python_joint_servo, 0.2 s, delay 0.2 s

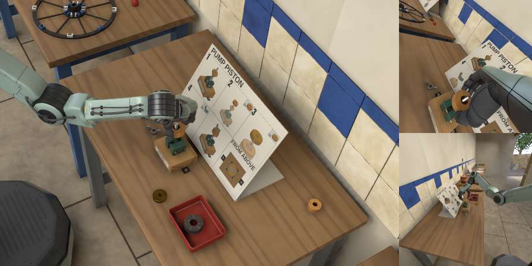R joints 48 48 67 37 -103 -65, 611 -409 150, 0 0 -100, 87 49 0, 51, tips 20 20 148, 31 90 150, 8 89 150, -13 51 67. Torso joints 643. Base. Camera 34 -1309 1469, 37 50 -78, 84 -54 5
arm.servo_j([0.843, 0.830, 1.172, 0.645, -1.791, -1.141])
arm.gripper.move(0.051)
arm.move_thumb(0.020, 0.020, 0.148)
arm.move_index(0.031, 0.090, 0.150)
arm.move_middle(0.008, 0.089, 0.150)
arm.move_ring(-0.013, 0.051, 0.067)
torso.move(0.643)
base.move(0.000, 0.000, 0.000)

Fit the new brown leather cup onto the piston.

arm.servo_j([0.842, 0.826, 1.169, 0.643, -1.782, -1.146])
arm.gripper.move(0.055)
arm.move_thumb(0.019, 0.017, 0.149)
arm.move_index(0.031, 0.092, 0.150)
arm.move_middle(0.008, 0.091, 0.150)
arm.move_ring(-0.013, 0.051, 0.068)
